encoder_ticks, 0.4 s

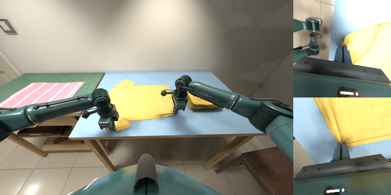R joints 69 33 -77 83 -107 88 -43, 518 -173 151, 0 1 -100, 100 1 0, 4. L joints 68 46 -83 111 72 -87 -25, 412 177 152, 0 0 -100, 100 1 0, 3. Torso joints 359. Base. Head 0 41. Camera 113 0 625, 75 0 -66, 0 -100 0
2834,2428,1168,2992,830,3054,1561,4,2819,2571,1108,3308,2871,1055,1761,3,359,0,0,2048,2047,2518

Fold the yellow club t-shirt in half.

2811,2486,1165,3122,825,3061,1632,1,2798,2609,1104,3410,2853,1048,1824,0,359,0,0,2048,2046,2518
